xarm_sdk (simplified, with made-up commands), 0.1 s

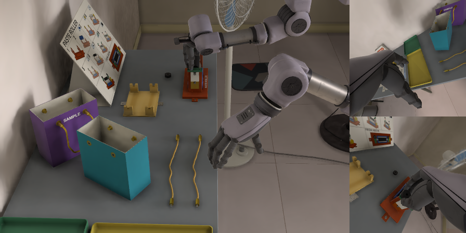R 355 -404 132, 1 1 -100, 0 -100 -1, 18, tips 15 29 124, 22 63 125, 5 61 125, -12 43 55, -28 40 51. L 400 321 287, 0 0 -100, -100 0 0, 96, tips 15 12 123, 26 -105 124, 5 -106 125, -16 -106 122, -40 -102 103. Base. Camera 697 1204 1041, -14 -81 -57, -98 19 -3
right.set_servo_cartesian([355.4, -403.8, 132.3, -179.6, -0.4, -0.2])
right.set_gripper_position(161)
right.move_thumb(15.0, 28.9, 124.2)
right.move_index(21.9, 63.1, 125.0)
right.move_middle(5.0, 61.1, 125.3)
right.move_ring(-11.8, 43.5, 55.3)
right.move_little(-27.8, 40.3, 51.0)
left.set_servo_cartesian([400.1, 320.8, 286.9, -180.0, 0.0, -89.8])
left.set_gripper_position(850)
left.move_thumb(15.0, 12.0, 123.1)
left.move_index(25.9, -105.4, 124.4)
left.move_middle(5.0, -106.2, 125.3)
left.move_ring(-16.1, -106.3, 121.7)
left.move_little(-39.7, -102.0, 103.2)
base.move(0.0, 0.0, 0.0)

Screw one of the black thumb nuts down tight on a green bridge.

right.set_servo_cartesian([356.0, -404.7, 132.3, -179.9, -0.1, -26.2])
right.set_gripper_position(31)
right.move_thumb(16.9, 48.8, 118.0)
right.move_index(20.9, 53.4, 122.1)
right.move_middle(5.0, 51.0, 121.1)
right.move_ring(-11.6, 43.5, 55.3)
right.move_little(-27.6, 40.4, 51.0)
left.set_servo_cartesian([400.0, 320.4, 286.8, -180.0, -0.1, -89.8])
base.move(-0.1, -0.2, 0.0)
